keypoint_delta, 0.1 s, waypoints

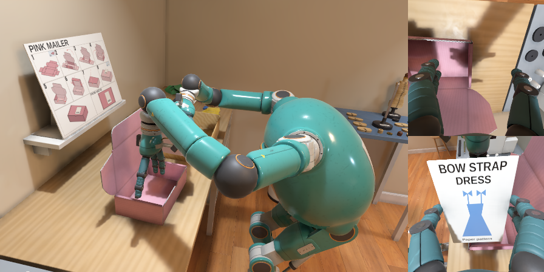R -74 410 817, -20 59 -78, -97 -1 24, 120, tips 0 -70 146, 12 67 147, -12 67 147. L -124 470 654, -3 99 -11, -23 -12 -97, 126, tips 0 75 145, 12 -74 147, -12 -74 147. Base. Camera 635, 3 44 90, 100 -7 0

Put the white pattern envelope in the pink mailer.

R501500500485499504514499497t500512503i500489503m500489503 L500500500501501501500500501t500499500i500500500m500500500 B499510498
